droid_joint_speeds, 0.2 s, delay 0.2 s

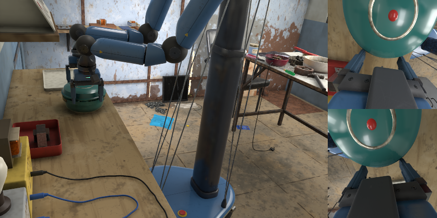R joints -1 13 84 8 -97 -88, 516 -176 879, 0 13 -99, 100 0 0, 94. L joints -22 19 76 7 -92 -68, 516 12 878, -1 -13 -99, -100 0 1, 94. Torso joints 778. Base. Camera 665 1119 1350, -37 -83 -41, -93 37 8

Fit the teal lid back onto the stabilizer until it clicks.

[0.00, 0.01, -0.06, 0.00, 0.05, -0.01, 0.00, -0.01, 0.00, -0.05, 0.00, 0.05, 0.00, 0.00, 0.000, 0.000, 0.000, 0.00]
